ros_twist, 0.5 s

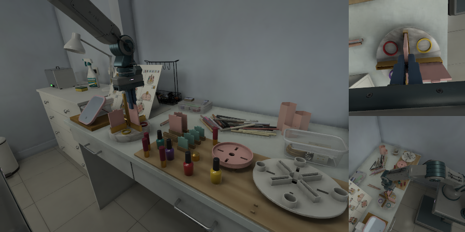R 582 180 141, 0 -1 -100, -99 11 0, 4. Base. Camera 177 -368 349, 72 59 -37, 61 -79 -7

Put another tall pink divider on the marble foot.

twist: {linear: {x: 0.000, y: 0.000, z: -0.049}, angular: {x: 0.00, y: 0.00, z: 0.00}}
gripper: {position: 0.000}
cmd_vel: {linear: {x: 0.000, y: 0.000}, angular: {z: 0.000}}
